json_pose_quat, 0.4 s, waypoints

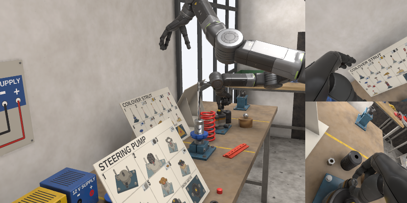R 526 -379 107, 0 0 -100, -15 -99 0, 6, tips 13 32 124, 16 61 125, 6 45 63, -10 43 56, -22 42 51. L 614 47 502, 0 0 -100, -100 0 0, 96, tips 15 12 123, 21 -106 124, 4 -106 125, -13 -107 122, -28 -104 102. Base. Camera 78 1254 567, 47 -85 -23, -88 -48 -5
{"right": {"position": [0.526, -0.379, 0.107], "rotation": [0.002, -0.997, 0.076, 0.000], "gripper": 0.006, "thumb": [0.013, 0.032, 0.124], "index": [0.016, 0.061, 0.125], "middle": [0.006, 0.045, 0.063], "ring": [-0.010, 0.043, 0.056], "little": [-0.022, 0.042, 0.051]}, "left": {"position": [0.614, 0.047, 0.502], "rotation": [0.001, -0.708, 0.707, 0.001], "gripper": 0.096, "thumb": [0.015, 0.012, 0.123], "index": [0.021, -0.106, 0.124], "middle": [0.004, -0.106, 0.125], "ring": [-0.013, -0.107, 0.122], "little": [-0.028, -0.104, 0.102]}, "base": [0.000, 0.000, 0.000]}

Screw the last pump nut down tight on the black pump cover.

{"right": {"position": [0.527, -0.380, 0.107], "rotation": [0.003, -0.992, -0.129, 0.001], "gripper": 0.012, "thumb": [0.013, 0.027, 0.124], "index": [0.016, 0.065, 0.125], "little": [-0.021, 0.042, 0.051]}, "left": {"position": [0.614, 0.047, 0.501], "rotation": [0.000, -0.708, 0.706, 0.001]}}
